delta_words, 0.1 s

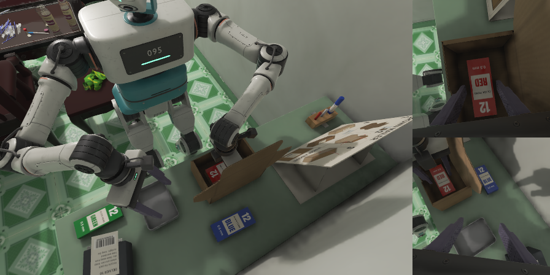R -97 616 168, 41 91 -7, -17 0 -99, 85. L 111 726 322, 15 98 8, 48 0 -88, 72. Base. Camera 792, 4 86 52, 100 -5 0

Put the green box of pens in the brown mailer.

R left 50 down 13 near 7 ccw 8 tipleft 2 open 5 L right 7 up 45 away 13 cw 2 B500500500
